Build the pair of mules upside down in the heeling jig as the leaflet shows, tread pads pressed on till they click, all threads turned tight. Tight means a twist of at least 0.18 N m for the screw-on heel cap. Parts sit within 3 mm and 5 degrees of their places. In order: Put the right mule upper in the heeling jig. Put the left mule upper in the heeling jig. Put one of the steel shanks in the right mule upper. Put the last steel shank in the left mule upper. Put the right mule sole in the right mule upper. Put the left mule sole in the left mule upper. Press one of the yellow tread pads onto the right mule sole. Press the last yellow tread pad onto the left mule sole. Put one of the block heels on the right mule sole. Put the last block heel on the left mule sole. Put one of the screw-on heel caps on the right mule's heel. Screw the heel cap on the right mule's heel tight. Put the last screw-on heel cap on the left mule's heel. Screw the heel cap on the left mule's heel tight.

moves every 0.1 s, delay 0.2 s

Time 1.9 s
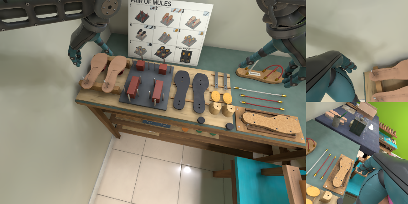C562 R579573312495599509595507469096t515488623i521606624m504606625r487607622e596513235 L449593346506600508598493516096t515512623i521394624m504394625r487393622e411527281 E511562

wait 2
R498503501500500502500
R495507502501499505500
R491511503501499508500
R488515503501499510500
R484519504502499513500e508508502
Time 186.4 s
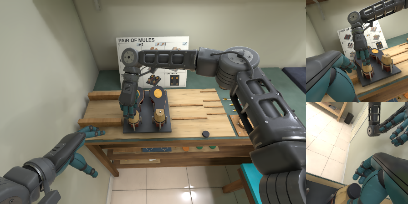C551 R478625341499600496485496401042t515518624i524576626m506575626r490540566e559566335 L459605287537591517502518402096t515512623i521394624m504394625r487393622e436634196 E454550

R499501501501449499500
R499500501501469499500
R500500501502488499500
hold
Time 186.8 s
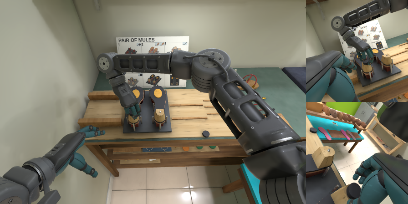C551 R477625341501600496560497420042t515518624i524576626m506575626r490540566e540565331 L459605287537591517502517402096t515512623i521394624m504394625r487393622e436634196 E454550

hold
hold
hold
R501500501
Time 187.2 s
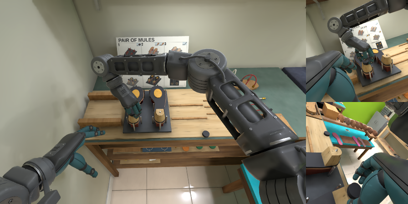C551 R477625341502600498568497427042t515518624i524576626m506575626r490540566e538565331 L459605287537591517502518402096t515512623i521394624m504394625r487393622e436634196 E454550

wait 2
Ri500498500m500498500
Rt500504501i500494500m500495500
Rm500495500
Rt500505500i500494500m500495500
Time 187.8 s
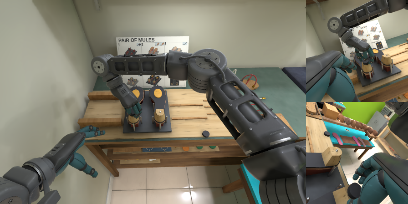C551 R477625341502600498568497427042t515518624i524575626m506575626r490540566e538565331 L459605287537591517502518402096t515512623i521394624m504394625r487393622e436634196 E454550

Rt500505500i500494500m500495500
Rt500506500i500494500m500494500
Rt500505500i500494500m500499500
Rt500502499i499498499m500498499
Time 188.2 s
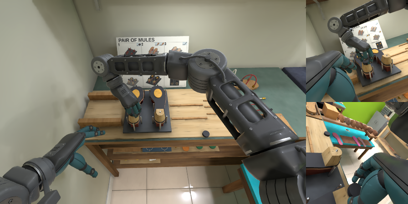C551 R477625341502600498568497427030t515523625i524568626m506569626r490540566e538565331 L459605287537591517502518402096t515512623i521394624m504394625r487393622e436634196 E454550

Rt501508498i499495499m500495498r500500499
Rt501514496i498493497m500491497r500500497
Rt501513497i499493498m500493497
R499500500500515500500i499493498m500492498r500500497
R500500500500537500500r500500497e521500506
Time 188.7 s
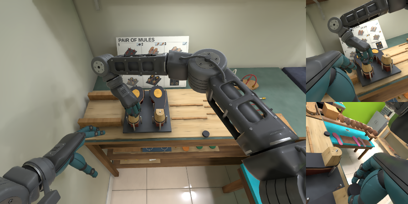C551 R478625341502600498568497427026t515526624i524565625m506568626r490541564e538565331 L459605287537591517502518402096t515512623i521394624m504394625r487393622e436634196 E454550

R501501500500551500500t501514497
R501501500500556500500i499493498m500492497r500500497
R501500499500557501500t502516496i499492498m500491497e555500508
R501500499500557501500t502517495i498491497m500490496r500501497
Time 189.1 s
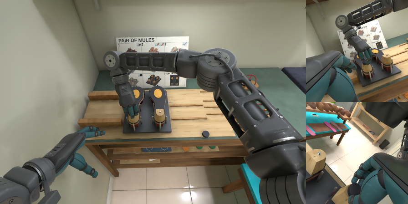C551 R477626341501600498531497405025t515526624i524565625m506568626r490541561e546566333 L459605287537591517502518402096t515512623i521394624m504394625r487393622e436634196 E454550

R501500499500557501500r500501497e560496500
R500500499499557501500
R500500500499554501500t502518495r500501498
R500500499500548501500e540494492
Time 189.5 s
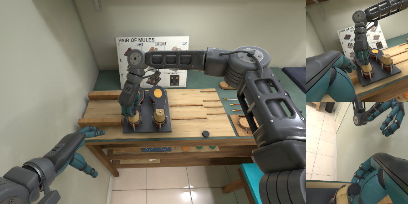C551 R478625341499600498442498418025t515526624i524564625m507567625r490542557e569565335 L459605287537591517502518402096t515512623i521394624m504394625r487393622e436634196 E454550

R500500499501543501500
R500500499500539501500
R500500499500535501500
R500500499500533500500
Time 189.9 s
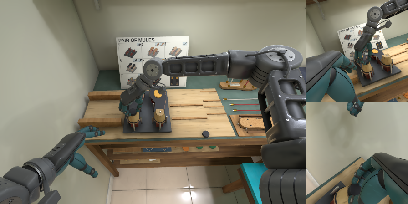C551 R478626341497600499404497473025t515526624i524564625m507567625r490542556e586563332 L459605287537591517502518402096t515512623i521394624m504394625r487393622e436634196 E454550

R499500499500532500500
R499500499500533500500e502505500
R499500499500533500500e500511502
R499500499500535501500e494511503
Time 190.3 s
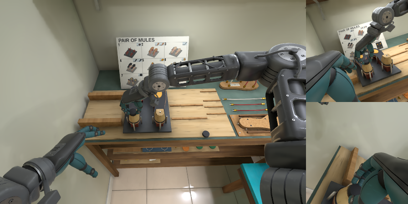C551 R477626340497600500401497515025t514526624i524564625m507567625r490542556e591561330 L459605287537591517502518402096t515512623i521394624m504394625r487393622e436634196 E454550

R499500500500540501500
R499500500500545500500
R498500500500549500500
R498500500500554500500
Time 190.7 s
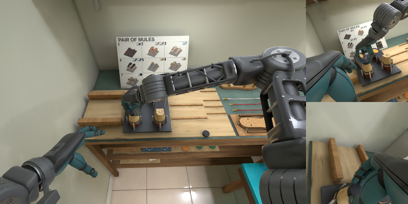C551 R477625340496600501427496568025t514526624i524564625m507567625r490542556e589563331 L459605287537591517502517402096t515512623i521394624m504394625r487393622e436634197 E454550

R499500500500557499500e441492506
R499500500500557499500
R499500500500557499500e442499498
R499501500499557499500t504518495i499493498r500501500e445492493
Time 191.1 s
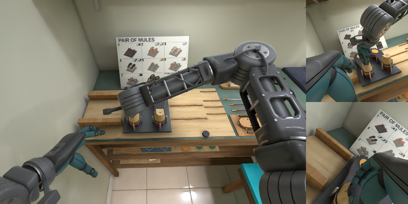C551 R477626341497600503486497599025t514526624i524564625m507568625r490542556e570561334 L459605287537591517502517402096t515512623i521394624m504394625r487393622e436634196 E454550

R500501499499557498500e446479487
R500500499499557498500e452472483
R500500499500543499500e465479485
R500500499500521499500
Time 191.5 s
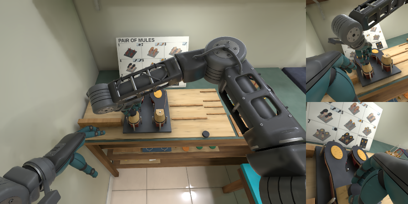C551 R476626341500600503570498571025t515526624i524564625m507568625r490543556e547557332 L459605287537591517502518402096t515512623i521394624m504394625r487393622e436634196 E454550

hold
R500500498
Rt504516496m499490497
R500500499t502508498i499496499m499495498
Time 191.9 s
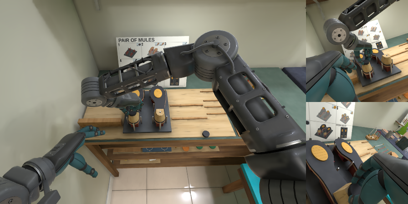C551 R477626341502600503587497549025t515526624i524564625m507568625r490543556e539552328 L459605287537591517502518402096t515512623i521394624m504394625r487393622e436634196 E454550

Rt499500500i500501500m500501500
Rt500498500i500502500m500502500
Rt500496500i500504500m501504500
R500500499499486500500t500492500i500510500m500507500r500499503
R500500498499464500500i499510500r500499505e520488503
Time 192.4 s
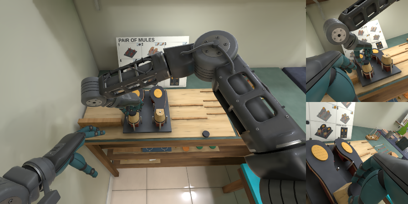C551 R476626341502600503587497549029t515524624i524567625m507570626r490543556e539552328 L459605287537591517502518402096t515512623i521394624m504394625r487393622e436634196 E454550

R501500498499449500500t500496500i499506500m500503500r500499505
R501500499500444500500r500499505
R501500499500444501500m500499500r500499505e548494506
R501500499500444501500r500499504e557508508
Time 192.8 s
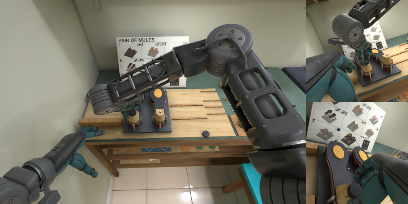C551 R476626340501600502550498587043t514518624i524576625m507576626r490542561e546549329 L459605287537591517502518402096t515512623i521394624m504394625r487393622e436634196 E454550

R501499499500443501500r500499503
R501500499500443501500t500501500e564526503
R501500500500446501500
R502500501500451500500
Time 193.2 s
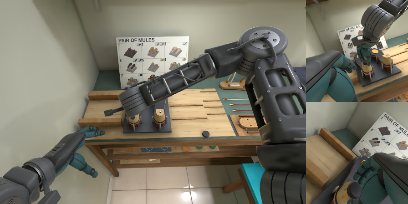C551 R476626340498600502469497595043t515518624i523576625m507575626r490541566e568551332 L459605287537591517502518402096t515512623i521394624m504394625r487393622e436634196 E454550

R501499501500456501500
R501500502499461501500
R501500502499465501500
R501500502499467501500
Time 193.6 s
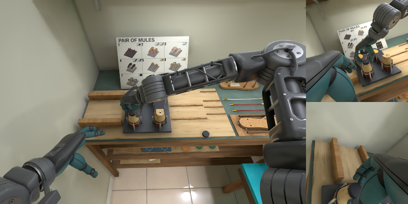C551 R477626340497600502415496553042t515518624i523576625m507575626r490540566e587559331 L459605287537591517502518402096t515512623i521394624m504394625r487393622e436634196 E454550

R500500502500467500500
R500500502500467500500
R500500501500466500500
R501500501500465500500
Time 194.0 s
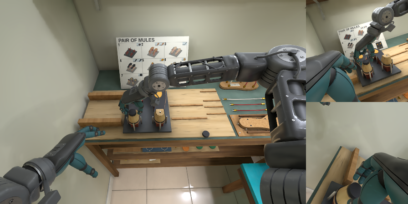C551 R477626340497600500401497513042t515518624i523576625m507575626r490540566e591562330 L459605287537591517502518402096t515512623i521394624m504394625r487393622e436634196 E454550

R500500500500461500500
R500500500500457500500
R499500501500452500500e462504508
R499500501500448500500
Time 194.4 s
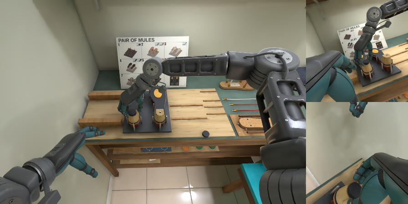C551 R478626341497600498411497455042t515518624i523576625m507575626r490540566e586565332 L459605287537591517502518402096t515512623i521394624m504394625r487393622e436634196 E454550

R499500501500445500500e444501505
R500501501500443500500
R499500501500443499500e441499496
R499501501501443499500
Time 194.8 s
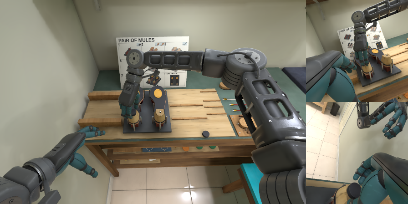C551 R477626341498600497466496406042t515518624i523576625m507575626r490540566e567567335 L459605287537591517502518402096t515512623i521394624m504394625r487393622e436634196 E454550

R499500501501443499500
R500501501501444499500e459496489
R499501501501460499500
R500500501502481499500
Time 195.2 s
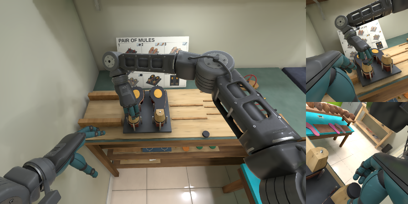C551 R477626341500600496547496412042t515518624i523576625m507575626r490540566e545567333 L459605287537591517502518402096t515512623i521394624m504394625r487393622e436634196 E454550

hold
hold
Rt500502500i500498500m500497500
Rt500512500i500488500m500487500
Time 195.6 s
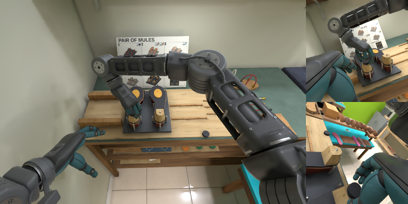C551 R477626341501600498568497427042t515518624i523576625m507575626r490540566e538566331 L459605287537591517502518402096t515512623i521394624m504394625r487393622e436634196 E454550

hold
Rt500511500i500488500m500492500
Rt501509498i500497499m499494497r500500499
Rt503527490i498490496m499486493r500500497
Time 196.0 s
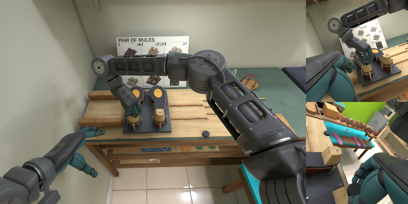C551 R477626341502600498568497427027t515525625i524567626m507568627r490540566e538566331 L459605287537591517502518402096t515512623i521394624m504394625r487393622e436634196 E454550

Rt505539482i497483493m499479489
Rt503532487i498486495m499483492r500500497
R500500500t502528489i498487496r500500497
hold
R500500500500501500500t502529488i498486495r500500497
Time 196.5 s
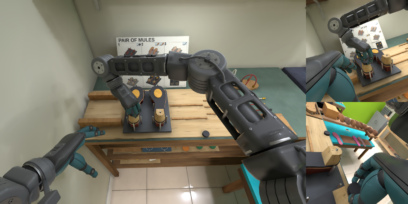C551 R477626341502600498568497427024t516527624i524566625m506567625r490540563e538566331 L459605287537591517502518402096t515512623i521394624m504394625r487393622e436634196 E454550

R500500500500513500500t503534485i498484494m500481491r500500497
R500500500500529500500t504538482i498482493m500479490
R501500500500540501500t505540480i497482493m500478490r500501498e526501508
R500500499500542501500r500501498
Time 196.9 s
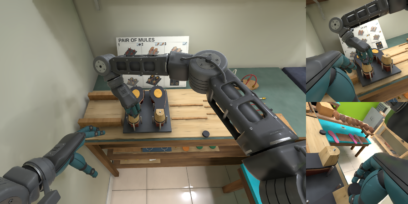C551 R477626341502600498563497422024t514527624i524565625m505567625r490540559e539566331 L459605287537591517502518402096t515512623i521394624m504394625r487393622e436634196 E454550

R500499499499531501500t508540481
R500500499499514501500m499477489r500501499
hold
Rt512541480i498484494r500501499
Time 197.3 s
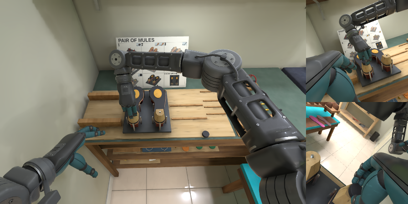C551 R478626341500600497513497401023t510527623i523564624m507568625r490541557e550567334 L459605287537591517502518402096t515512623i521394624m504394625r487393622e436634196 E454550

R499500500
R499500500500505500500
R499499499500511500500
R500500499500511500500
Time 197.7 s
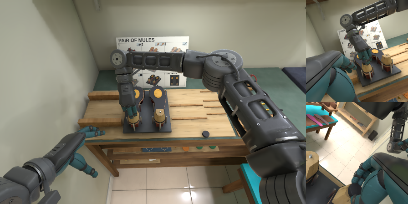C551 R477626341499600497513497401024t511527623i524564624m508568625r490543556e551567334 L459605287537591517502518402096t515512623i521394624m504394625r487393622e436634196 E454550

Rt513541480
hold
hold
R500500499500508500500t514541480m496476489
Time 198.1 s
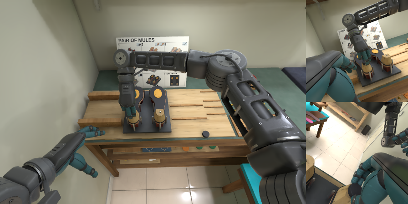C551 R477626341499600497501497400023t510527623i524564624m509568625r490543556e554568334 L459605287537591517502518402096t515512623i521394624m504394625r487393622e436634196 E454550

R500500499501514500500e515496501
R500500499500511500500
Rt513541479i496483494m501478490
hold
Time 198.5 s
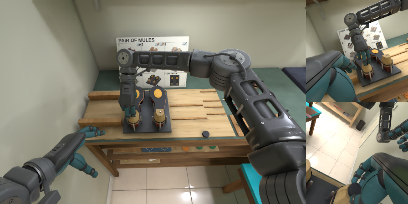C551 R477626341499600498489498401023t513527624i525564624m503566625r490543556e557567335 L459605287537591517502518402096t515512623i521394624m504394625r487393622e436634196 E454550

hold
R501499499500507501500
R501499499500513501500i497480492m502480490
R501499499500511500500
